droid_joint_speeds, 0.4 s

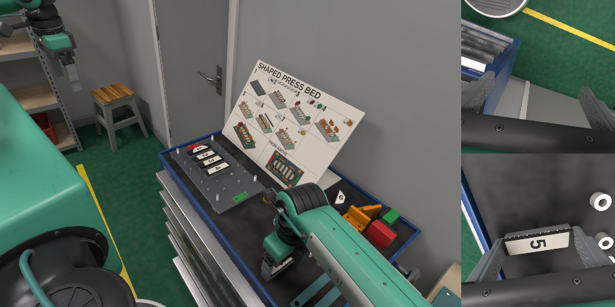R joints 88 67 -100 130 -98 82 -15, 423 -290 19, -1 -1 -100, 98 -19 -1, 85. L joints 26 107 6 137 125 -100 47, 297 379 276, 0 0 -100, 0 100 0, 110. Torso joints 692. Base. Camera 108 -388 593, 58 50 -64, 69 -73 5

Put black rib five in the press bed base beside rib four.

[0.11, -0.07, 0.12, 0.01, 0.18, 0.14, 0.06, 0.31, 0.00, 0.00, -0.01, 0.00, 0.00, 0.00, 0.00, 0.00, 0.000, 0.000, 0.000, 0.000]
